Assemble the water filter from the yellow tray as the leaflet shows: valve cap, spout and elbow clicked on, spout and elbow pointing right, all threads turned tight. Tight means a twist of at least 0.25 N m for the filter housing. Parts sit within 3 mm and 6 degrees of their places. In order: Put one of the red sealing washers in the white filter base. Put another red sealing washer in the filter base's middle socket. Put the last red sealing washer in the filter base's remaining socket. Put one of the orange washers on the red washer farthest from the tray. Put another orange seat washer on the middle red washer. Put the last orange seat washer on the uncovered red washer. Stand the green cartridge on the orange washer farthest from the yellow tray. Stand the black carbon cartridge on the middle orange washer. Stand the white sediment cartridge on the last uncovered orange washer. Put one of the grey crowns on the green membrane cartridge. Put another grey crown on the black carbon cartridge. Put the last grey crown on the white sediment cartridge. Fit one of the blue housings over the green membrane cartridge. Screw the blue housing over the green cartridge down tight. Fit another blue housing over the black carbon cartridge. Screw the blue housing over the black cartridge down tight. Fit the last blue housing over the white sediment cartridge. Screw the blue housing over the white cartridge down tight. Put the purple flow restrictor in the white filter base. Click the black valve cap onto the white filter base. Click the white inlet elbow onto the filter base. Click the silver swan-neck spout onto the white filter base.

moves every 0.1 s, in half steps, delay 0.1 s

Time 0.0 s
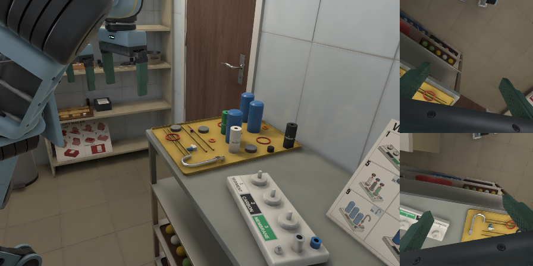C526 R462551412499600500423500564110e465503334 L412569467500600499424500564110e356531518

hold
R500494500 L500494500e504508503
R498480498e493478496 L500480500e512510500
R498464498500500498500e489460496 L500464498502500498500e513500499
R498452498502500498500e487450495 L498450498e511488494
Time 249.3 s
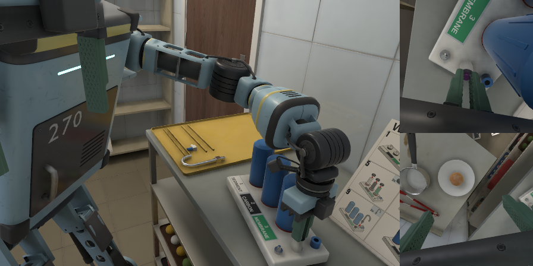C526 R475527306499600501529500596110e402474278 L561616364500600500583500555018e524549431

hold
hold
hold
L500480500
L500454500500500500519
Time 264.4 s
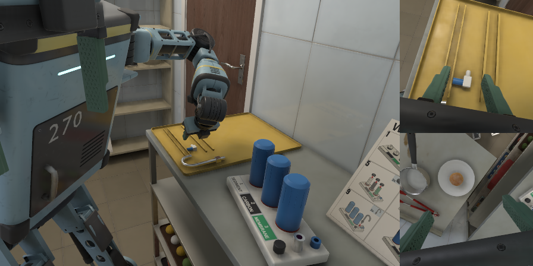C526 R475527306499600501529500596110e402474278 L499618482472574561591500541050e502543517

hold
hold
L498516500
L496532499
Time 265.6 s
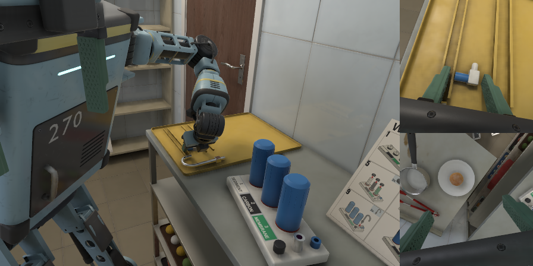C526 R475527306499600501529500596110e402474278 L498630482472574561591500541050e505548514

hold
hold
hold
hold
hold
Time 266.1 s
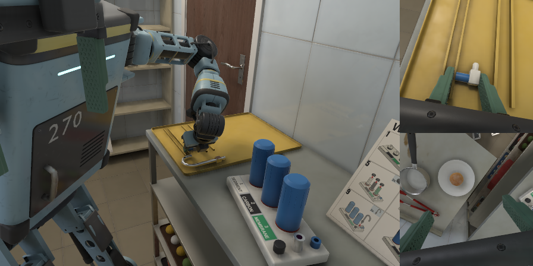C526 R475527306499600501529500596110e402474278 L498630482472574561591500542039e505548514

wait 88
L500500500500502498510
L500500500500502498505
hold
L500500500
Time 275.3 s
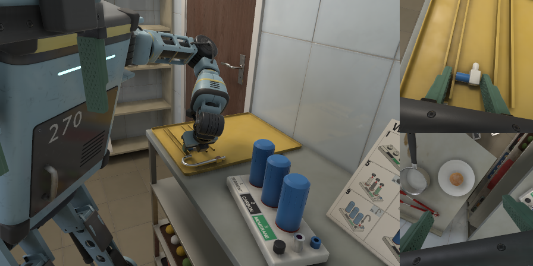C526 R475527306499600501529500596110e402474278 L498630482472575561591500542044e505548514

L500496502
L501490506500498500500
L501488506
hold
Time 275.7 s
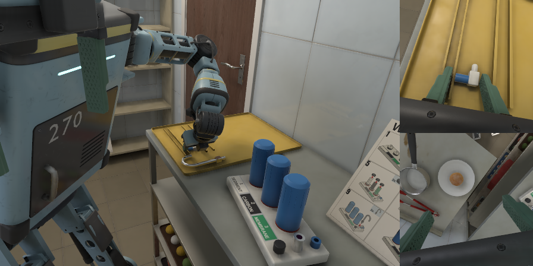C526 R475528306499600501529500596110e402474278 L498629482472574561591500542044e504548514

L500498500
L500500500500500500482
hold
hold
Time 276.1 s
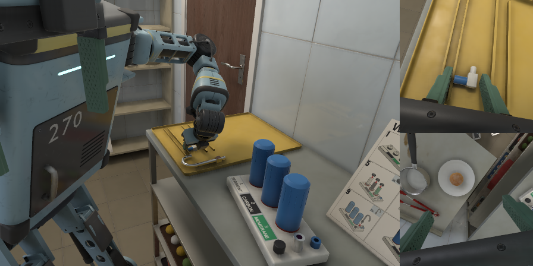C526 R475528306499600501529500596110e402474278 L498628483472574561591500542040e503547515

hold
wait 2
L502480500500498500500
L506464501500496500500
L520466504500486500500
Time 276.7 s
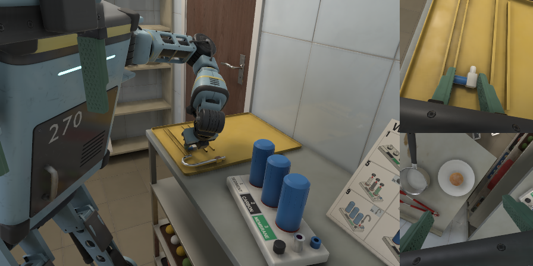C526 R475528306499600501529500596110e402474278 L499626483472574560590500543035e503547516

L536476505500474502500
L546484505500468502500e502482500
L550492506500466500500
L550496506500466498500
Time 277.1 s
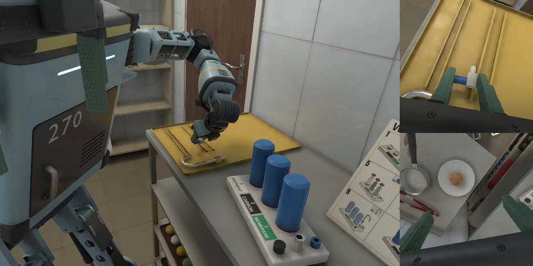C526 R475527306499600501529500596110e402474278 L505621484461574555582501557035e502543517

L550498506500466500500
L552498507500466500500
L550502506500468500500
L552504505500466498500
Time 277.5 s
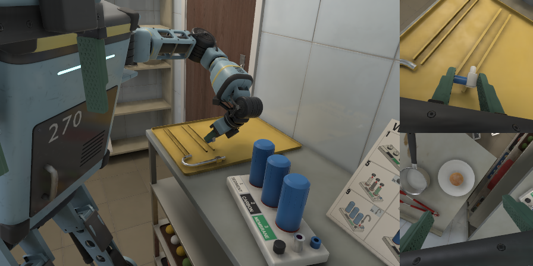C526 R475527306499600501529500596110e402474278 L517620485448574543564500577035e503542516

L550506504500466498500
L546510505500470500500
L542516505500474500500
L528522504500482498500
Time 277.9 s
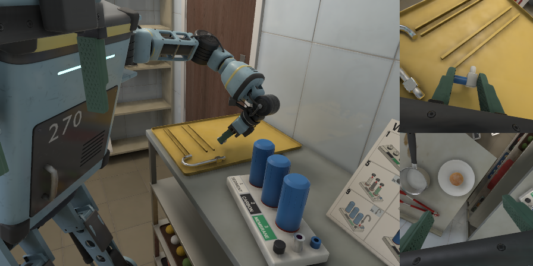C526 R475527306499600501529500596110e402474278 L528622487439574528543500590035e507544512

L514524501500492498500
L506522499
L502518500500498500513
L500512502
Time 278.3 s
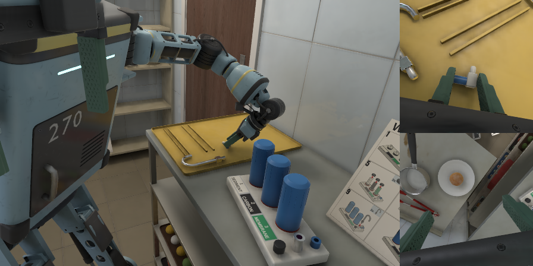C526 R475527306499600501529500596110e402474278 L532626487437575523535500594035e509546509

hold
hold
hold
hold
L503502496
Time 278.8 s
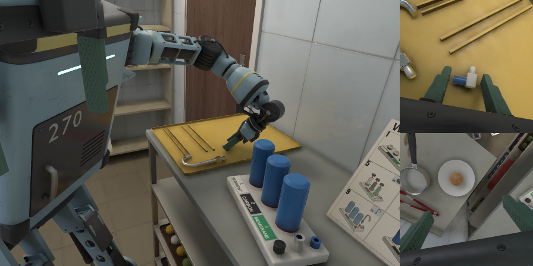C526 R475527306499600501529500596110e402474278 L532628487437574523534500594048e509547508

L505504495
L505508497
L502512500
hold
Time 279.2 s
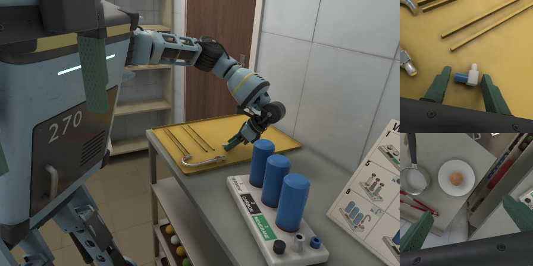C526 R475527306499600501529500596110e402474278 L533629486437574523534500594048e510548507

hold
L500500500500500500478
hold
hold
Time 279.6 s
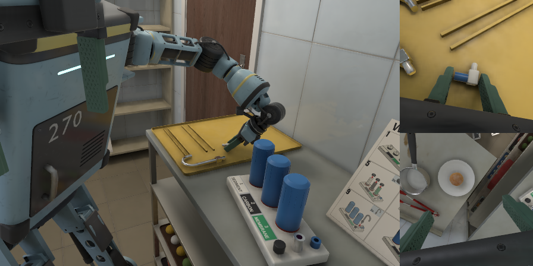C526 R475527306499600501529500596110e402474278 L533630487437574523534500594035e510548507

hold
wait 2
L498478500
L498450498e495472513
L502426492
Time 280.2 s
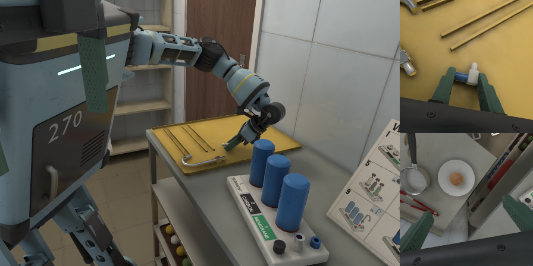C526 R475528306499600501529500596110e402474278 L533628487437574523534500594035e510548508

L503412486500498498500
L507406477499498496500
L509402465497496493500
L513410448496494491500
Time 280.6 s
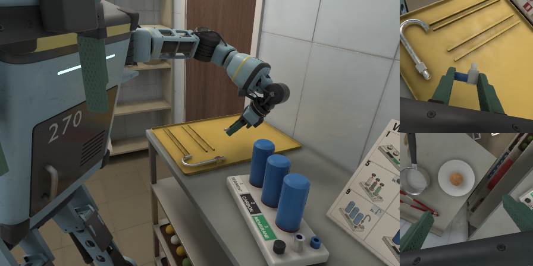C526 R475527306499600501529500596110e402474278 L534610483439576522533500594035e507540512

L518418434495494487500
L523430419492492480500e513468484
L525442409491490474500e514468482
L528456406492488470500e517474477
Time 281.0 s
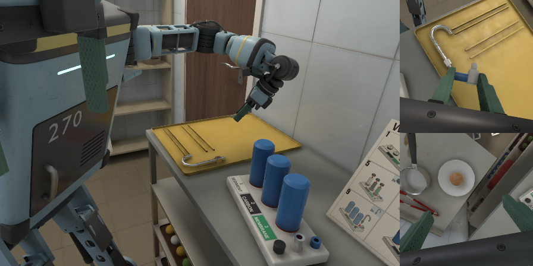C526 R475527306499600501529500596110e402474278 L538591469447583516528500596035e509533511

L530468406490488467500
L531478408491488465500
L529484412493486464500
L528488416493486464500
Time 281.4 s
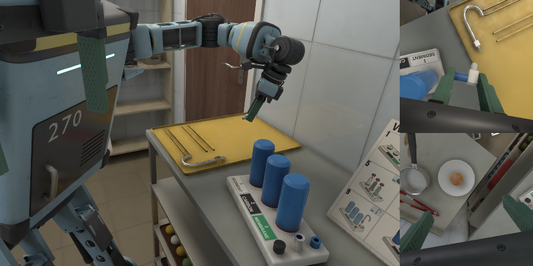C526 R475527306499600501529500596110e402474278 L544584449468595507520500598035e513528505

L529492418493488464500
L529496420495488464500e519486467
L527496422495488464500e520484463
L528496424495488464500e521488459
